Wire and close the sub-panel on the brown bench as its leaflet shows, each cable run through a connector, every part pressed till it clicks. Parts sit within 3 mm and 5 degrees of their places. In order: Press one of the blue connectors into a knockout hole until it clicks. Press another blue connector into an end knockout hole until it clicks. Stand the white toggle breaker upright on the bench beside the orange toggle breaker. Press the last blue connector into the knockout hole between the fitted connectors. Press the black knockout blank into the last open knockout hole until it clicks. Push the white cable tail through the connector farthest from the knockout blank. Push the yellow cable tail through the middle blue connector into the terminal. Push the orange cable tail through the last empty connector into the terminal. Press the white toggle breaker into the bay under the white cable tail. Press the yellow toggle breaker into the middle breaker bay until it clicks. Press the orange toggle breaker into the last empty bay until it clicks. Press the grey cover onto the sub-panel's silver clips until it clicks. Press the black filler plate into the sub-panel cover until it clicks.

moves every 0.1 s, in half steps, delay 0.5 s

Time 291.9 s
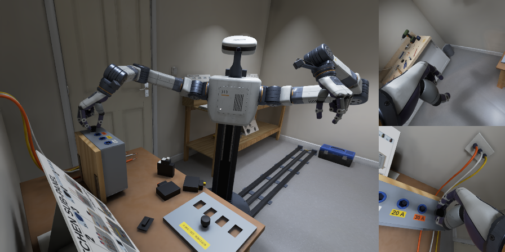C518 R407564425500600500412500452020t515527624i524560626m506564625r490541559l478541553e432517521 L620538401500600500473500596026t515481625i515425625m506457574r490460566l478461559e684522456

Rt500505499i500497499m500498500
Rt500502500i500499500m500499500
Rt500499500i500501500m500501500
Rt500497500i499503500m500503500
Rt500495500i499505500m500505500
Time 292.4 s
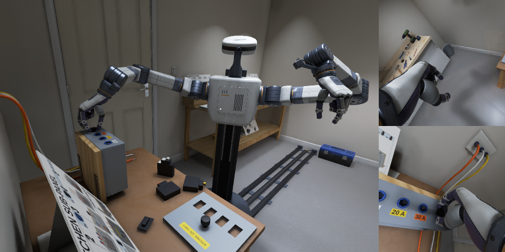C518 R407565425500600500412500452019t515527624i524560626m506564625r490541559l478541553e432517521 L620538401500600500473500596026t515481625i515425625m506457574r490460566l478461559e684522456

Rt500494500i500511499m500506500r500500502l500500502
Rt500499500i500511499m500503500r500499505
Ri500507499l501498503
R500498500i500501500r500499504l501498503
R502488501i500498500r500500502l501499503
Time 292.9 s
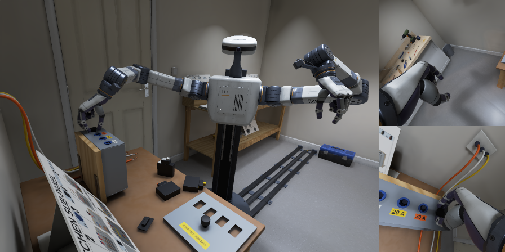C518 R407565425500600500412500452026t515524624i523563626m506567625r490541559l478541553e432517521 L620538401500600500473500596026t515481625i515425625m506457574r490460566l478461559e684522456

R502480501r500500502
R502482501i500498500l500500502
hold
hold
hold
